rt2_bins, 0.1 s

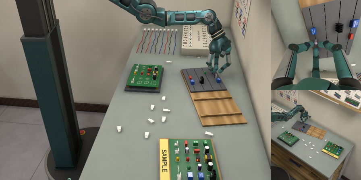R 680 -72 61, 0 0 -100, -82 58 0, 15, tips 0 -16 152, 14 8 152, -14 8 152. Base. Camera 357 -1232 715, -4 84 -55, 100 2 -4

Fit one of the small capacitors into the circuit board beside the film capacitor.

0 128 128 124 128 128 128 229 128 128 128 128 128 128 128 128 128 128 128 128
